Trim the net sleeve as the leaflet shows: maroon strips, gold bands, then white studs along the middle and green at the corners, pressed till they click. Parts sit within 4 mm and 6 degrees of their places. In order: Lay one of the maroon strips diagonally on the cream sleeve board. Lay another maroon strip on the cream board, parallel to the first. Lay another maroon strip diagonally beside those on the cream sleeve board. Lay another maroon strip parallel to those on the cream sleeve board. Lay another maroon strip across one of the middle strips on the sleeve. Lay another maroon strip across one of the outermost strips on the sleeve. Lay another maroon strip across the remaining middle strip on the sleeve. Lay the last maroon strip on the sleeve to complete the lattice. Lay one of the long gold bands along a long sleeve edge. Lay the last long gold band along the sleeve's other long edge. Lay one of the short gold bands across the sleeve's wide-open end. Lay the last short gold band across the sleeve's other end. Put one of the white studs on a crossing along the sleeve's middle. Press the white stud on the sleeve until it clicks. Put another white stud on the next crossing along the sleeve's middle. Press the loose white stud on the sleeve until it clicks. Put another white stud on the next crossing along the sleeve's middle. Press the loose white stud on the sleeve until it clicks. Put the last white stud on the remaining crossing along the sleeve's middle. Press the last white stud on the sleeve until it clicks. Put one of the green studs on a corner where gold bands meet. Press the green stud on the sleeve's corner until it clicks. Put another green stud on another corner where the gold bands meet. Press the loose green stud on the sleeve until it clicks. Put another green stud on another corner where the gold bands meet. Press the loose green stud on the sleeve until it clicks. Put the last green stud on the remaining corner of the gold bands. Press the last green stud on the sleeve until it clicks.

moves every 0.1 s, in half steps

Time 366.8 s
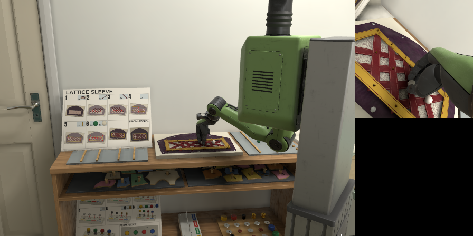C516 R526628597499600504467496594009t515535625i524559626m507559625r490541562e597603536

hold
hold
hold
R500494500t500503499m500499499
R499492499t500501500i500501500m500501500
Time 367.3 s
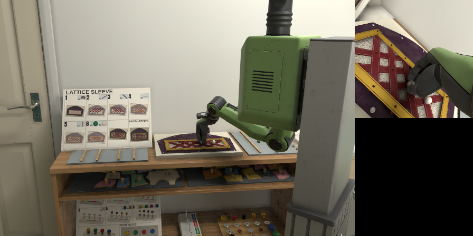C516 R526627597499600504467496594008t515535625i524558626m507559625r490541561e597603536

R499490499500502500500t500498500i500502500m500502500
R500490500t500496500i500504500m500504500
R500484506500502500500t500492500i500507500m500507500r500500501
R501478513503504500500t500493500i500506500r500499503
